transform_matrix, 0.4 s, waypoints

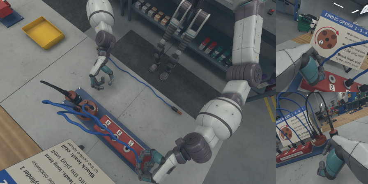R 874 -28 61, 24 77 -59, 95 -30 -1, 13, tips 24 34 134, 26 82 135, 9 54 93. L 1043 336 113, 34 -73 -60, -91 -41 -1, 0, tips 25 -45 133, 28 -67 135, 9 -54 85. Base. Camera 994 231 719, -31 -16 -94, -64 77 8
right matrix: 0.183 0.953 0.241 0.874 0.563 -0.303 0.769 -0.028 0.806 -0.005 -0.592 0.061; gripper: 0.013; thumb: 0.024 0.034 0.134; index: 0.026 0.082 0.135; middle: 0.009 0.054 0.093
left matrix: 0.237 -0.910 0.340 1.043 -0.548 -0.414 -0.726 0.336 0.802 -0.014 -0.597 0.113; gripper: 0.000; thumb: 0.025 -0.045 0.133; index: 0.028 -0.067 0.135; middle: 0.009 -0.054 0.085
base: 0.000 0.000 0.000

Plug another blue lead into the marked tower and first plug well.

right matrix: 0.183 0.953 0.242 0.874 0.563 -0.303 0.769 -0.028 0.806 -0.005 -0.592 0.061
left matrix: 0.237 -0.910 0.340 1.043 -0.549 -0.414 -0.726 0.336 0.802 -0.014 -0.598 0.111; thumb: 0.026 -0.061 0.124; index: 0.031 -0.051 0.126; middle: 0.009 -0.054 0.080
